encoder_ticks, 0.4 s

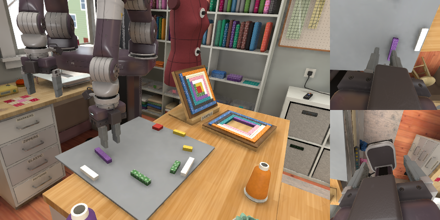R joints -18 2 45 107 0 27 18, 332 -104 861, 0 0 -100, 0 -100 0, 94. L joints -1 41 24 93 0 23 54, 440 176 767, -2 1 -100, 79 -61 -2, 31. Torso joints 639. Base. Camera 967 407 1130, -90 -11 -41, -15 99 5
1843,2075,2555,3262,2045,2354,2256,94,2035,2512,2326,3109,2045,2313,2663,31,639,0,0,2048

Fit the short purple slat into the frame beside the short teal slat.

1842,2075,2555,3262,2046,2354,2255,94,2007,2537,2317,3077,2061,2318,2671,31,639,0,0,2048
